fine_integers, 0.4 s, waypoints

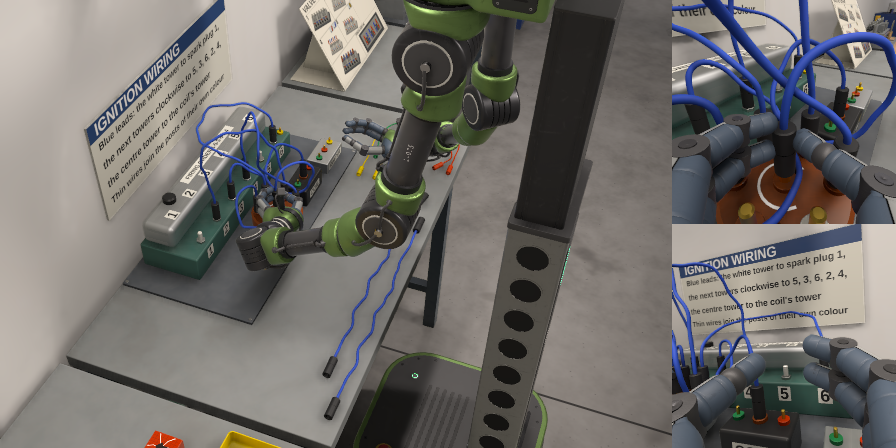R 402 -237 161, 93 27 26, 28 -96 0, 28, tips 0 -23 145, 12 22 147, -12 22 147. L 493 2 124, 54 -82 -19, -84 -54 -9, 10, tips 0 15 145, 12 -13 146, -12 -13 146. Base. Camera -201 1328 1420, 28 -68 -68, -93 -38 0
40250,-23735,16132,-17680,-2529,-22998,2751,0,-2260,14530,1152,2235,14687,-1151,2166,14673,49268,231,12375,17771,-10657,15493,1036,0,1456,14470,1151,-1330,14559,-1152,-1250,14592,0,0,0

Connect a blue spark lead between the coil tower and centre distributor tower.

40306,-23780,16076,-17686,-2527,-22991,2729,0,-2286,14536,1151,2145,14594,-1151,2121,14679,49173,276,10343,17823,-10660,15450,0,0,-1152,13067,1152,971,13455,-1151,1149,13391,0,-4,0
